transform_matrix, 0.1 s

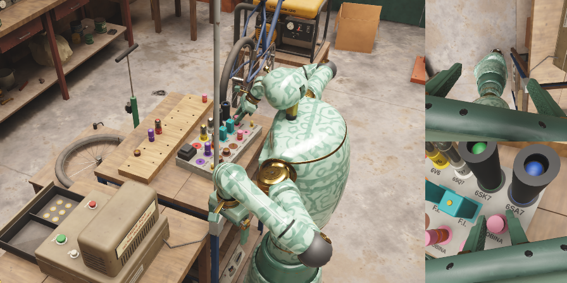R 364 -400 83, 50 22 -84, 39 -92 -1, 33. L 152 452 334, 0 -1 -100, 90 -43 0, 110. Base. Camera -83 1302 1390, 24 -73 -64, -95 -31 0
right matrix: 0.774 0.388 0.501 0.364 0.320 -0.922 0.219 -0.400 0.547 -0.009 -0.837 0.083; gripper: 0.033
left matrix: 0.434 0.901 0.002 0.152 0.901 -0.434 -0.006 0.452 -0.005 0.005 -1.000 0.334; gripper: 0.110
base: 0.000 0.000 0.000

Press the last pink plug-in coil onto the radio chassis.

right matrix: 0.775 0.386 0.500 0.364 0.320 -0.922 0.217 -0.400 0.545 -0.008 -0.838 0.100
left matrix: 0.434 0.901 0.002 0.152 0.901 -0.434 -0.006 0.452 -0.005 0.004 -1.000 0.334
